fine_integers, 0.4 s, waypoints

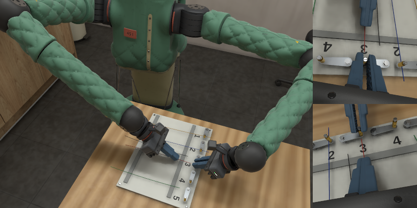R 716 279 835, 10 76 -64, 99 -13 0, 0. L 728 359 837, -20 -68 -71, -96 28 0, 8. Base. Camera 1289 333 1679, -68 -15 -71, -22 98 1
71559,27852,83511,-18294,-15989,-8572,0,72752,35878,83696,14657,-19556,6067,771,0,0,0

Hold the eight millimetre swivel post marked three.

71694,28337,83431,-18296,-15991,-8571,8,72816,35887,83696,14666,-19535,6074,0,4,2,2
